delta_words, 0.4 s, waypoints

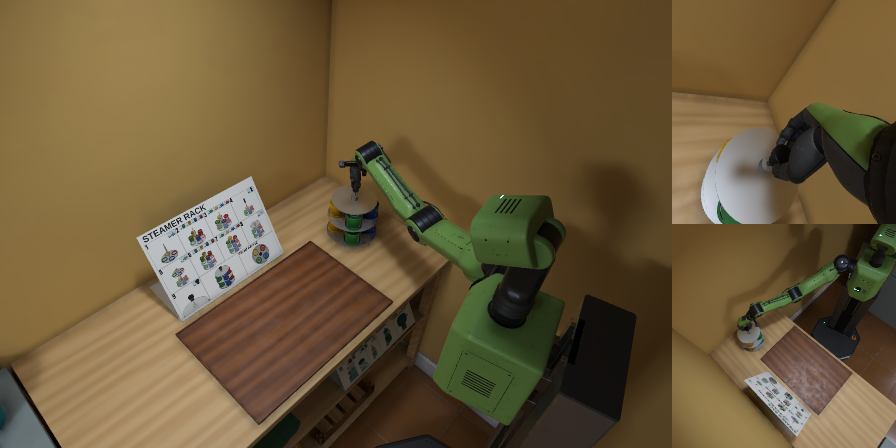R 114 1029 1294, 0 100 0, -8 0 100, 26, tips 14 26 124, 24 66 126, 6 67 126, -10 43 56. Base. Camera 1259, 3 69 73, 100 -4 0

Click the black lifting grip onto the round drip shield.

R down 8 away 1 tipaway 0 close 16t504535485i497482493m500482492r500499501
